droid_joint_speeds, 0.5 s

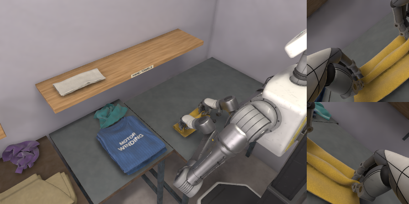R joints 28 39 -81 115 -19 -75 91, 501 -89 43, 24 3 -97, 97 9 24, 0, tips 18 47 132, 25 63 135, 7 62 135, -11 57 132. L joints 12 30 -65 115 -26 -74 75, 483 88 40, 24 -2 -97, -97 4 -24, 0, tips 18 -48 132, 24 -63 135, 6 -63 136, -11 -57 132. Torso joints 812. Base. Camera -147 858 1139, 57 -47 -67, -63 -77 0

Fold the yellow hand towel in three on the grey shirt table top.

[0.06, 0.01, 0.03, 0.06, 0.29, -0.05, -0.09, 0.97, -0.005, -0.042, 0.015, 0.003, 0.025, 0.008, 0.001, 0.014, 0.005, 0.000, 0.014, -0.001, 0.06, -0.02, 0.04, 0.07, 0.28, -0.15, -0.12, 0.98, -0.005, 0.043, 0.015, 0.003, -0.025, 0.009, 0.001, -0.016, 0.003, 0.000, -0.013, 0.000, 0.000, 0.000, 0.000, 0.000]
